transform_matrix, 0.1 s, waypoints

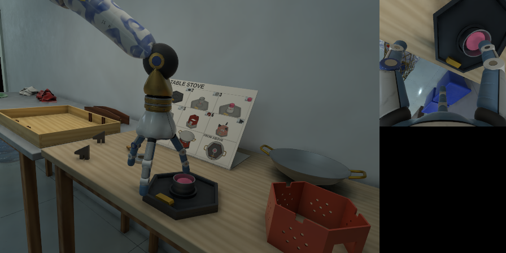R 393 -425 72, 0 -1 -100, -26 -96 1, 142, tips 0 -82 146, 71 41 147, -71 41 147. Base. Camera -41 -653 312, 92 32 -24, 35 -93 10
matrix: 0.965 -0.262 -0.003 0.393 -0.262 -0.965 -0.008 -0.425 -0.001 0.009 -1.000 0.072; gripper: 0.142; thumb: 0.000 -0.082 0.146; index: 0.071 0.041 0.147; middle: -0.071 0.041 0.147
base: 0.000 0.000 0.000

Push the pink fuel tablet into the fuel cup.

matrix: 0.965 -0.263 -0.003 0.395 -0.263 -0.965 -0.008 -0.425 -0.001 0.008 -1.000 0.060
